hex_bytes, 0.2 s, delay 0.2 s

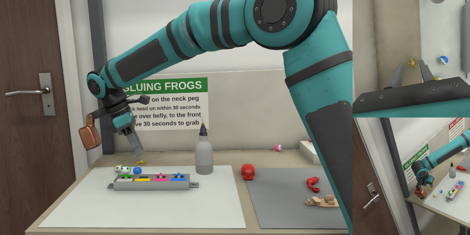R -126 276 900, 36 93 3, 8 0 -100, 41. Camera 1122, -1 20 98, 100 5 0

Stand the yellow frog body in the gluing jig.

7D97FD85F7AE7C1912A14
